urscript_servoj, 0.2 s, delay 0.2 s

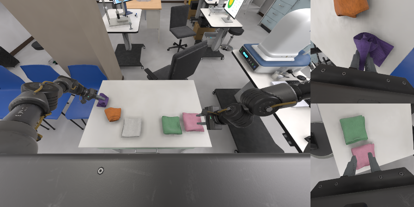R joints 103 53 -144 144 -26 -40 59, 358 -251 993, 31 31 -90, 94 0 33, 34. L joints 67 35 -117 28 -34 56 -70, 600 429 844, 11 -57 -81, 0 82 -58, 15. Torso joints 859. Base. Camera 120 0 1541, 53 0 -85, 0 -100 0
servoj([1.7890, 0.9212, -2.5068, 2.5109, -0.4597, -0.6982, 1.0295]) # right
rq_move(177) # right
servoj([1.1660, 0.6162, -2.0423, 0.4961, -0.5863, 0.9844, -1.2214]) # left
rq_move(220) # left
set_torso([0.859])
set_base([0.000, 0.000, 0.0000])

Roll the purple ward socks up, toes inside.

servoj([1.1520, 0.6034, -2.0590, 0.4510, -0.5574, 1.0305, -1.2085]) # left
rq_move(235) # left
set_base([0.000, 0.000, -0.0002])
